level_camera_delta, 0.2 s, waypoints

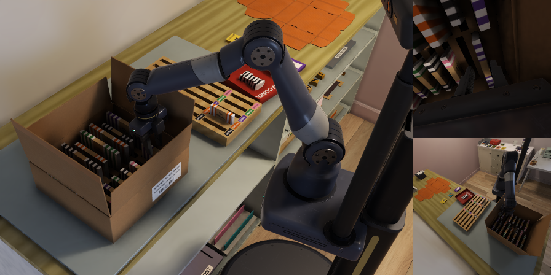R -95 999 975, 13 99 -2, 59 -6 81, 33. Base. Camera 1121, 4 70 71, 100 -6 0

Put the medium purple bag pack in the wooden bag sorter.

R502544502 B500500500
